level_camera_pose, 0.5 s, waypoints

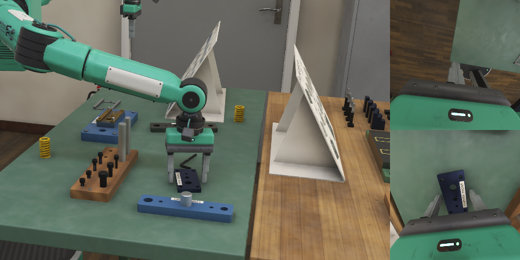R 11 568 1246, 0 100 0, -99 0 -12, 71. L -228 400 2200, 0 100 0, -14 0 -99, 0. Base. Camera 582, 2 34 94, 100 -5 0
R503642562500600500401500488071 L443600800500600500486500401000 B500500500

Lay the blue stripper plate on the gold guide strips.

R503642561500600500401500488046
